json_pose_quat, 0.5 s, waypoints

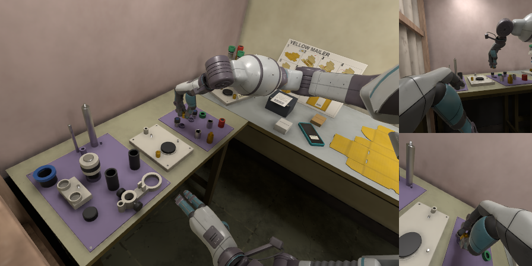R 684 -307 102, 1 -1 -100, 92 -39 1, 6, tips 21 42 153, 35 68 155, 9 69 154. L 458 18 31, 32 -60 -74, -89 9 -46, 119, tips 21 14 152, 30 -130 154, 6 -130 154. Base. Camera 402 366 636, 22 -72 -65, -91 -39 13
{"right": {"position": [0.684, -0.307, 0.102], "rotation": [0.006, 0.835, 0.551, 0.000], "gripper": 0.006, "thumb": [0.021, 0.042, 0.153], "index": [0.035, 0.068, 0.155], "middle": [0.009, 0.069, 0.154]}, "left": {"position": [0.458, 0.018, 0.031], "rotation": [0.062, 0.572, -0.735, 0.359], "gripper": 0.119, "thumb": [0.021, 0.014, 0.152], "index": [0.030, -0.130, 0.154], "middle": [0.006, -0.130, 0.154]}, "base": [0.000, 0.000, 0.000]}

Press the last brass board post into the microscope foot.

{"right": {"position": [0.666, -0.229, 0.068], "rotation": [0.002, 0.821, 0.571, -0.001], "gripper": 0.000, "thumb": [0.023, 0.052, 0.150], "index": [0.032, 0.060, 0.152], "middle": [0.009, 0.067, 0.153]}, "left": {"position": [0.458, 0.019, 0.030], "thumb": [0.021, 0.013, 0.152]}}
